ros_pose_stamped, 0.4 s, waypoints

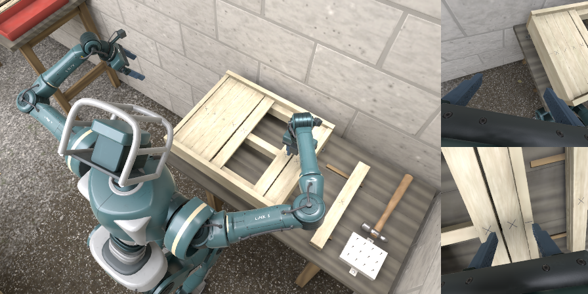R 516 -303 166, 1 -9 -100, 1 -100 9, 62. L 420 390 303, 51 -28 -81, -49 -87 -1, 110. Base. Camera -117 -489 1287, 38 34 -86, 61 -79 -5
right_pose: {position: {x: 0.5163, y: -0.3029, z: 0.1659}, orientation: {x: 0.999, y: 0.007, z: 0.005, w: 0.047}}
right_gripper: {position: 0.0622}
left_pose: {position: {x: 0.4200, y: 0.3897, z: 0.3026}, orientation: {x: 0.921, y: -0.244, z: 0.296, w: 0.074}}
left_gripper: {position: 0.1100}
base: {forward: 0.0000, left: 0.0000, turn_left: 0.000}

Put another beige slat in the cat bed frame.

right_pose: {position: {x: 0.5166, y: -0.4607, z: 0.1656}, orientation: {x: 1.000, y: 0.005, z: 0.005, w: 0.010}}
left_pose: {position: {x: 0.4201, y: 0.3898, z: 0.3026}, orientation: {x: 0.921, y: -0.244, z: 0.295, w: 0.074}}
